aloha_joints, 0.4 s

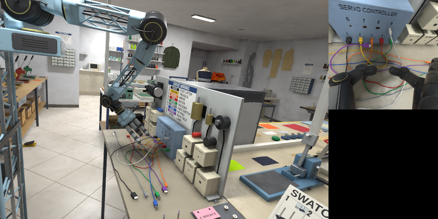R joints 22 88 26 125 17 -79 53, 584 12 141, 66 -22 -72, -16 -97 15, 28, tips 0 -27 158, 30 124 158, 0 24 160, -30 125 157. Torso joints 948. Base. Camera 230 -982 565, 43 87 -24, 90 -41 11
[0.388, 1.528, 0.459, 2.181, 0.301, -1.386, 0.933, 0.18, 0.000, -0.027, 0.158, 0.030, 0.124, 0.158, 0.000, 0.024, 0.160, -0.030, 0.125, 0.157, 0.948, 0.000, 0.000, 0.000]

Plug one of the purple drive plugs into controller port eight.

[0.348, 1.513, 0.620, 2.200, 0.573, -1.470, 0.952, 0.10, 0.000, -0.020, 0.155, 0.030, 0.122, 0.159, 0.000, 0.013, 0.156, -0.030, 0.122, 0.159, 0.948, 0.000, 0.000, 0.000]
